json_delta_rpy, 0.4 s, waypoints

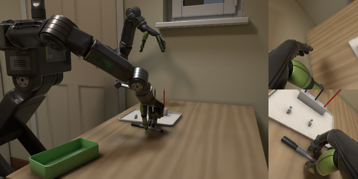R 573 -105 20, -1 1 -100, 28 96 0, 26, tips 15 26 125, 24 67 125, 6 68 125, -10 41 66, -21 39 59. L 511 263 312, 0 0 -100, -100 0 0, 96, tips 15 12 123, 21 -106 124, 4 -106 125, -13 -107 122, -28 -104 102. Base. Camera 763 -985 317, -27 95 -17, 96 27 -2

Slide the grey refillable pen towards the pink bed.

{"right": {"position": {"x": -18.7, "y": 5.8, "z": 0.3}, "rotation": {"roll": 0.0, "pitch": 0.2, "yaw": 0.1}, "thumb": {"thumb_x": 0.0, "thumb_y": 0.1, "thumb_z": 0.0}, "index": {"index_x": -0.5, "index_y": 0.6, "index_z": 0.0}, "middle": {"middle_x": 0.0, "middle_y": -0.1, "middle_z": 0.0}, "ring": {"ring_x": 0.0, "ring_y": 0.1, "ring_z": -0.2}, "little": {"little_x": 0.2, "little_y": 0.0, "little_z": -0.7}}, "left": {"position": {"x": 0.1, "y": 0.0, "z": 0.0}, "rotation": {"roll": 0.1, "pitch": 0.0, "yaw": 0.0}}, "base": {"forward": 0.1, "left": 0.2, "turn_left": 0.0}}
